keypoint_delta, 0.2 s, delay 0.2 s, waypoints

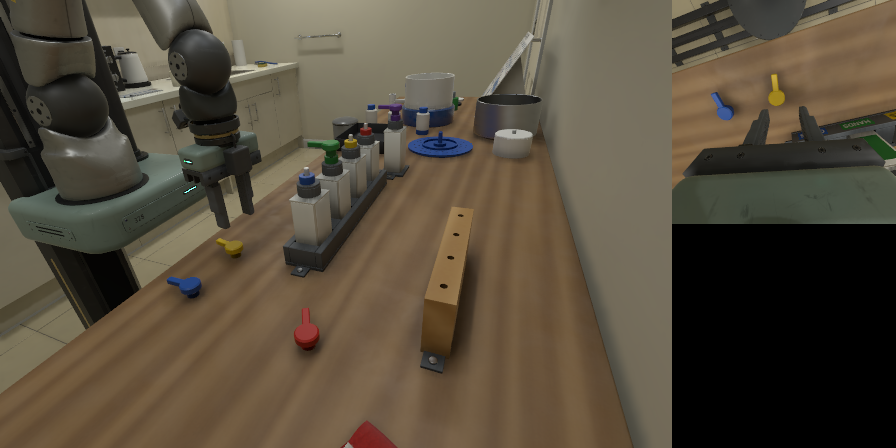R -180 251 503, 0 100 1, 55 0 83, 42. Base. Camera 330, -3 49 87, 100 7 0

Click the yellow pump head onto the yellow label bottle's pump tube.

R487531494500500501501500500 B500500500
